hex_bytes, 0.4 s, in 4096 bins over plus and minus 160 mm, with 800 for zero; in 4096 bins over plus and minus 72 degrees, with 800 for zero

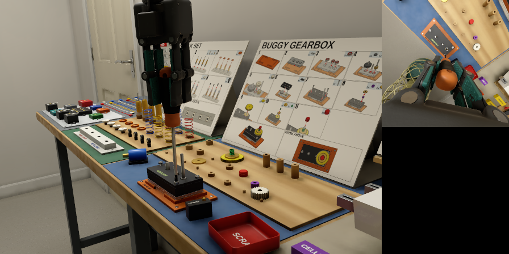R -42 95 640, 0 100 0, 87 0 -49, 30. Camera 291, -1 24 97, 100 6 0

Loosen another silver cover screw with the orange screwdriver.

7FA7FD7BF7FF8035C6CFC
